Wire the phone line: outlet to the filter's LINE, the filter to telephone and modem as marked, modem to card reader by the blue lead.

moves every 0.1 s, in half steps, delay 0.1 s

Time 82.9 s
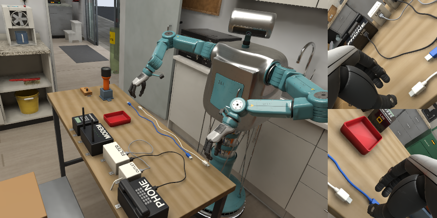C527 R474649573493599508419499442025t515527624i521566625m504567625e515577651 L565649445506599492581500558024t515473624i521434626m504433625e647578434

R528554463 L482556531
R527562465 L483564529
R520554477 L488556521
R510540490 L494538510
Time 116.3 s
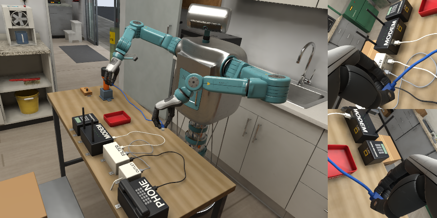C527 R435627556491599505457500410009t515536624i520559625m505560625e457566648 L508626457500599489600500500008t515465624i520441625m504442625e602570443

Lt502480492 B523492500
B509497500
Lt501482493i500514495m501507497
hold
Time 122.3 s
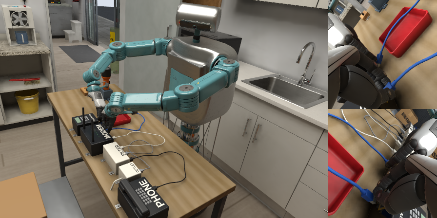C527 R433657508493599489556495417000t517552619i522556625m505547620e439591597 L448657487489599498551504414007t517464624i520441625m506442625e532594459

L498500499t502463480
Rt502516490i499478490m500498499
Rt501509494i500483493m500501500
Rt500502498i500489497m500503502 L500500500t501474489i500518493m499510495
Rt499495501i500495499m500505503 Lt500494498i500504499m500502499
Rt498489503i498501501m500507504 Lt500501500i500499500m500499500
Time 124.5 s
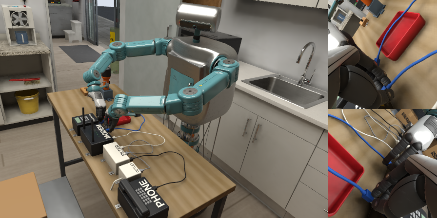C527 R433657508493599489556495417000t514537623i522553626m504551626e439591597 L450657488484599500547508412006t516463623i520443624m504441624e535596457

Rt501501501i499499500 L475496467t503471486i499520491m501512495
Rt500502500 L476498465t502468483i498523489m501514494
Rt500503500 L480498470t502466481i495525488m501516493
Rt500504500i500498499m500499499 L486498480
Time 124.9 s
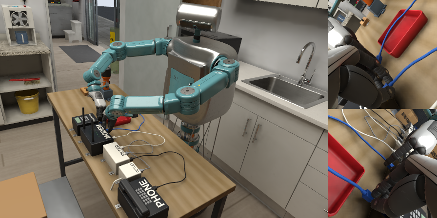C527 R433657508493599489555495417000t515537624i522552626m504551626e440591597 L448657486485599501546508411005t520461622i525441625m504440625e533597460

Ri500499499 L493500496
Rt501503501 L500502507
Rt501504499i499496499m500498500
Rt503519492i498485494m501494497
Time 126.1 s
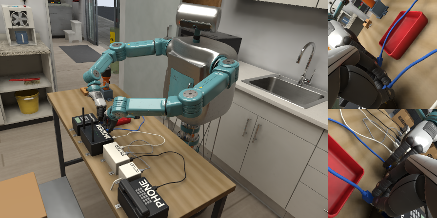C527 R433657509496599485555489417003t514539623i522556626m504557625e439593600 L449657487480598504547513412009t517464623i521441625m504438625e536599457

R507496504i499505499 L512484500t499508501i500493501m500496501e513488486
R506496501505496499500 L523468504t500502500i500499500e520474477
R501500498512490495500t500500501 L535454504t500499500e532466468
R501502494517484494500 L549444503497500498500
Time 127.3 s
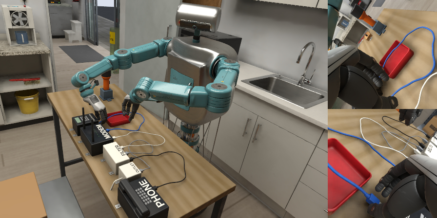C527 R435658508509598515574503433025t515527625i521566625m504567625e454595567 L473636487483598500547508412031t515476624i521430625m504430626e557583443

R501514505502498501500e518508485 L502498501
R502512504e502506501
R502506501502500501500
hold
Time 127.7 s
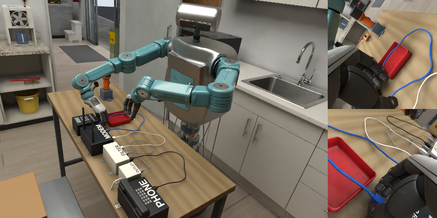C527 R436660509509598517576505435025t515527625i521566625m504567625e459597562 L474635487483599500547508412031t515476624i521430625m504430626e558583442

hold
R499500502
hold
R497502498499502502500t500506500i500495500m500495500e486498515
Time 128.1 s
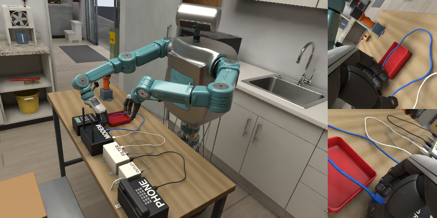C527 R436660509509598518576505435025t515527625i521566625m504567625e459597562 L474635487483599500547508412031t515476624i521430625m504430626e558583442

R497502498497502505500
R498500499495502504500i500494500
Rt500505500i500494500m500495500
Rm500495500
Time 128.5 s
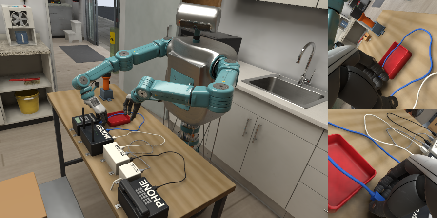C527 R435661509506598516575506434015t515532625i521562626m504562625e453596568 L474635487483599500547508412031t515476624i521430625m504430626e558583442

Rt501514495i500491496m501496498
Rt503528487i499483492m501493496
Rt503530486i499483492m501493496
Rt503526489m500492497
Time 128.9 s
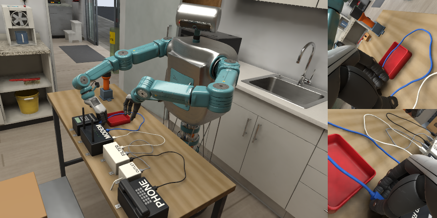C527 R435661509507599515575505434009t516535624i521558625m504560625e453595569 L474635486483599500547508412031t515476624i521430625m504430626e558583442

Rt503528488i499480492m500490496
hold
Rt503527488i500481492m500491496
Rt502524490i501482493m500493497
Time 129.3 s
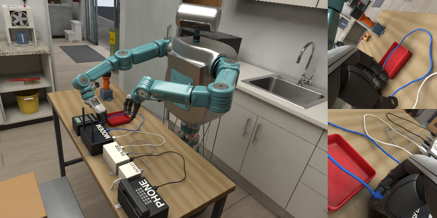C527 R435661509507599515575505434008t516536624i519559625m504559625e453596569 L474635487483599500547508412031t515476624i521430625m504430626e558583442

R500500500499502502500t502521491i501485494m501494497
R499496502495504504500t501520492
R501492505489504507500t501519493i500486495m501495498
R506488510482508511500
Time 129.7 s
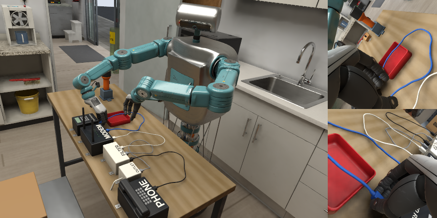C527 R435661509506599514574506433009t516536624i520559625m504559625e450595572 L474635486483599500547508412031t515476624i521430625m504430626e558583442

R509486512477512512500t501519493
R512486516476512514500i500487495
R513488517475510515500t501519493
R513490514479510513500
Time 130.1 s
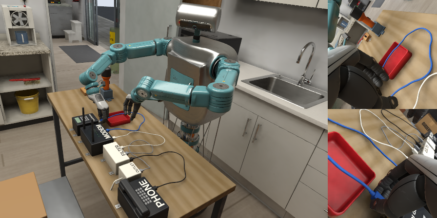C527 R436658511497600500568502427009t515535624i520559625m504560625e441591591 L474635487483599500547508412031t515476624i521430625m504430626e558583442

R510494510484508507500
R506496506491504504500
R503500502495500501500
R502500501
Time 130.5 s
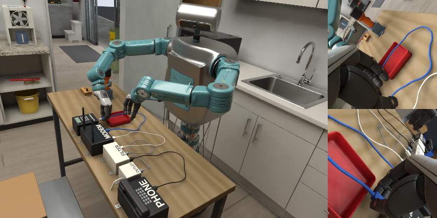C527 R438657513490599488564498423009t515535624i521558625m504560625e439590602 L474635487483599500547508412031t515476624i521430625m504430626e558583442

hold
hold
hold
R498500496498508499500
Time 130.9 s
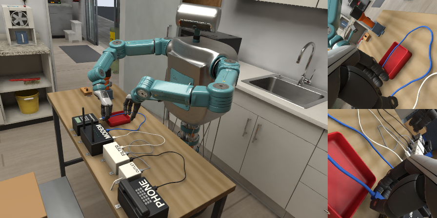C527 R438656513490599487564497424009t515535624i521558625m504560625e438590602 L474635487483599500547508412031t515476624i521430625m504430626e558583442

R492502493498514499500
R487504490498514499500
R482506487498508499500
R484504488
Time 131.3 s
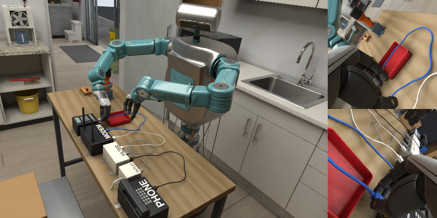C527 R436657511489599487558496419009t515535624i521558625m504560625e438590602 L474635487483599500547508412031t515476624i521430625m504430626e558583442

R487502490
R491500492
R494500494
R495500497
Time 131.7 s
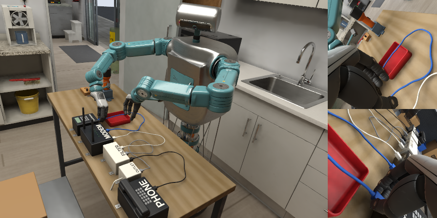C527 R434657509490599487558495419009t515535624i521558625m505560625e439592600 L474635487483599500547508412031t515476624i521430625m504430626e558583442

Rt502519493m500494497
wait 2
Rt504529487i499481492m500490496
Rt505537480i498475487m500487493
R495498497t505538479
R489498496i497474487m501486493
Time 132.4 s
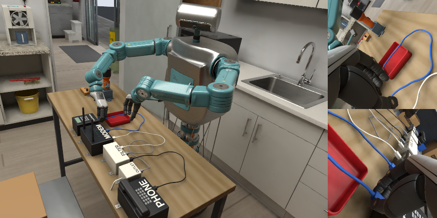C527 R434657509490599487558495419008t516536624i522558625m504560625e439592599 L474635487483599500547508412031t515476624i521430625m504430626e558583442

R483498493t505538479e502496489
R479498492
R484498495499502502500
R497500501
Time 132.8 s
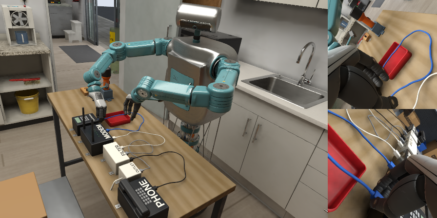C527 R432657508490599487558495419008t517537624i522558625m505560625e439592597 L474635487483599500547508412031t515476624i521430625m504430626e558583442

R503500502
hold
hold
hold
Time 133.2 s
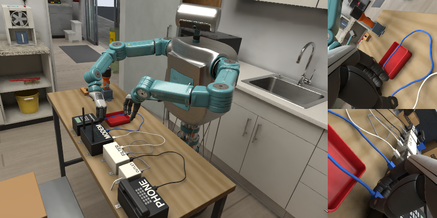C527 R432657508489599487558495418008t516537624i522558625m505560625e439591598 L474635486483599500547508412031t515476624i521430625m504430626e558583442

Rt502520492i499486494m500492497
Rt501500500i500499500m500499500
R503500502502492501500t500499500i500501500m500501500
R507498504503482499500t500499500i500502500m500502500
R511498504504478498500t500499499i500502499m500502499
R510498503504480498500i500501500
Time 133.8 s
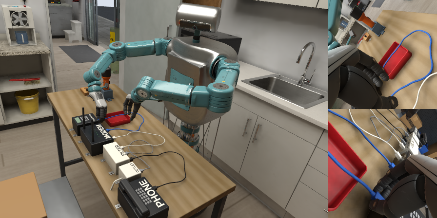C527 R433657508490599487562496422012t516534624i522561626m505561625e439592597 L474635486483599500547508412031t515476624i521430625m504430626e558583442

R506500501503488499500m500501500
Rm500498500
hold
hold
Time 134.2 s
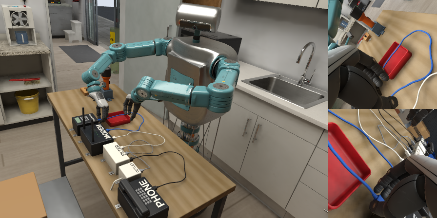C527 R434657509492599488569497428015t516533623i522562626m505563625e440593595 L474635487483599500547508412031t515476624i521430625m504430626e558583442

Rt500497501i499494500m499497501
Rm499497501
Ri499493500m499496501
Ri500494500m500495500
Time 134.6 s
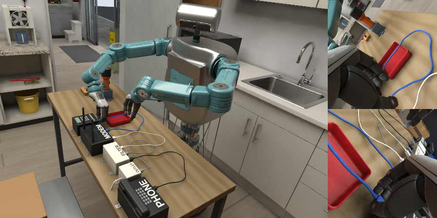C527 R434657509492599488569497428013t516531624i521558626m504559626e440593595 L474635487483599500547508412031t515476624i521430625m504430626e558583442

R500500500i500499499m500494499
Rt500506499i500494498m500497499
Rt501518495i499487495m500494497
Rt503530488i498480490m500491494
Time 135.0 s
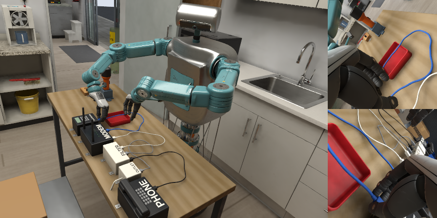C527 R435657509492599488569497428010t515530624i521555626m504556626e440593595 L474635486483599500547508412031t515476624i521430625m504430626e558583442

Rt503530487i497479490m501489494
hold
R494498499t503529488
R484498495
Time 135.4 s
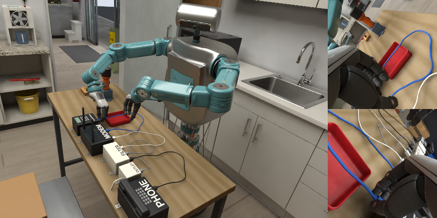C527 R434657509492599488569497428006t516533624i523553625m505556625e440593595 L474635487483599500547508412031t515476624i521430625m504430626e558583442

R476496490t503533485i496477489m500487494
R466496487499500502500t504536482i495474487m500485493
R463496488t504539479i495471484m500483492
R466494492t503538479i495468483
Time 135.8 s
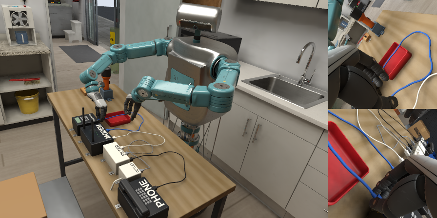C527 R433657508494599489570496429006t518536624i523556627m506557626e441594592 L474635487483599500547508412031t515476624i521430625m504430626e558583442

R476496493
R497500498i495467483e495488513
R504500500
R502500501t503538479i495467482m500481490
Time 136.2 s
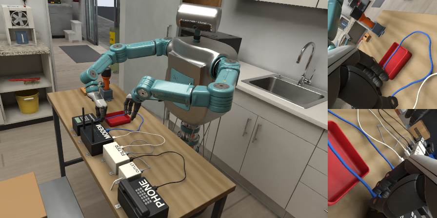C527 R433657508493599488570497429005t518536624i522555627m505557627e441593593 L474635487483599500547508412031t515476624i521430625m504430626e558583442

R500500500
hold
Rt504540478i496467482
Rt504540480i496470485m504484492
Rt502529487i498480490m504490494
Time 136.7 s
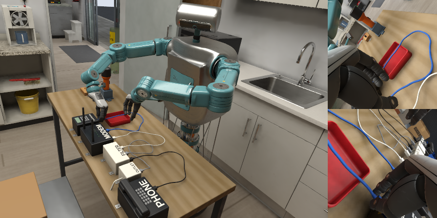C527 R434657508492599488570497428005t516535624i522554627m500555626e440592594 L474635487483599500547508412031t515476624i521430625m504430626e558583442

R497500501t500504498i499503499m503509500
R499498502t499484500i501521499m502519499
R502494501t499480500i500522499
R508484502t499479501i500522498m501516500
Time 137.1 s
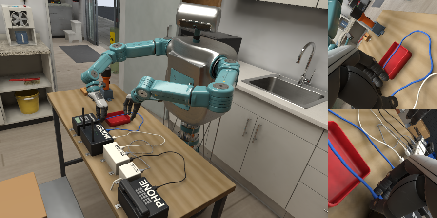C527 R434657509492599488569497428012t516534624i521559626m503562626e440592594 L474635487483599500547508412031t515476624i521430625m504430626e558583442

R513474510t500491500i500509499m501507500
R521454524t500498500i500502500
R526438538t500502500
R529430558e487452574
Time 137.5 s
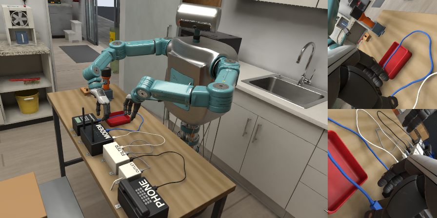C527 R436651511492599488569497428047t515515624i521578625m504577625e439589599 L474635486483599500547508412031t515476624i521430625m504430626e558583442

R528432572i500499500e492452581
R522446570e498464580
R517462558e502478561
R509480536
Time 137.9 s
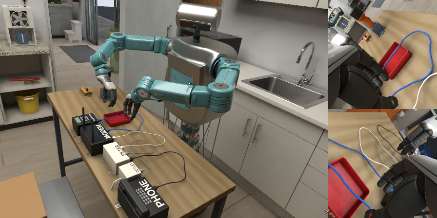C527 R441638524491599487569497428045t515517624i521577625m504577625e437580614 L474635487483599500547508412031t515476624i521430625m504430626e558583442

R504488516
R501496505
hold
hold
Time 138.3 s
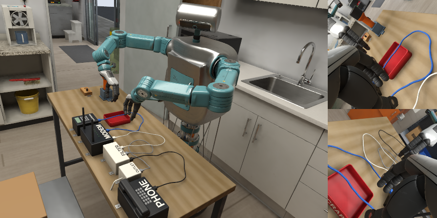C527 R443635529492599488569497428045t515517624i521577625m504577625e438578620 L474635486483599500547508412031t515476624i521430625m504430626e558583442

R500500500
hold
hold
hold
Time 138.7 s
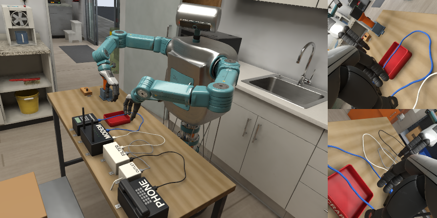C527 R443635529492599488569497428045t515517624i521577625m504577625e438578620 L474635487483599500547508412031t515476624i521430625m504430626e558583442

hold
hold
hold
hold
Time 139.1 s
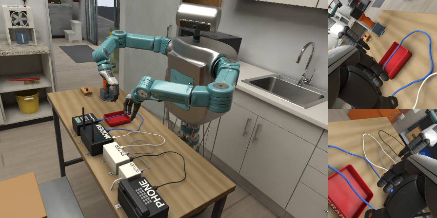C527 R443635529492599488569497428045t515517624i521577625m504577625e438578620 L474635487483599500547508412031t515476624i521430625m504430626e558583442

done
